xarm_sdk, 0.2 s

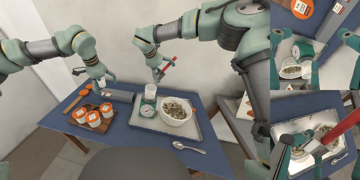R 606 -150 1104, 35 -51 -79, -84 -53 -2, 89, tips 0 -11 147, 68 41 144, -54 42 145. L 516 173 1068, 26 -6 -96, 69 71 14, 97, tips 0 56 147, 49 -28 147, -49 -28 147. Base. Head 0 40. Camera 112 3 1370, 76 0 -65, 0 -100 0
right.set_servo_cartesian([606.1, -150.4, 1104.1, -178.2, -38.1, -58.8])
right.set_gripper_position(533)
right.move_thumb(0.0, -10.7, 147.1)
right.move_index(67.9, 40.6, 144.2)
right.move_middle(-53.6, 41.7, 145.2)
left.set_servo_cartesian([516.0, 172.9, 1068.4, 171.7, 13.1, 134.1])
left.set_gripper_position(578)
left.move_thumb(0.0, 56.4, 146.8)
left.move_index(48.9, -28.0, 146.8)
left.move_middle(-48.6, -28.0, 147.0)
base.move(0.0, 0.0, 0.0)
head.move(0.0, 40.1)

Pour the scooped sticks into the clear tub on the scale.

right.set_servo_cartesian([591.7, -206.4, 1084.1, -177.6, -35.2, -60.0])
right.set_gripper_position(443)
right.move_thumb(0.0, 11.7, 133.4)
right.move_index(65.9, 30.9, 146.2)
right.move_middle(-48.4, 20.5, 146.8)
left.set_servo_cartesian([515.6, 171.8, 1068.8, 171.6, 13.1, 134.1])
left.set_gripper_position(583)
left.move_thumb(0.0, 57.1, 146.7)
left.move_index(49.5, -27.6, 146.6)
left.move_middle(-49.0, -28.1, 147.0)
base.move(-0.1, 0.2, 0.0)
head.move(0.1, 40.1)
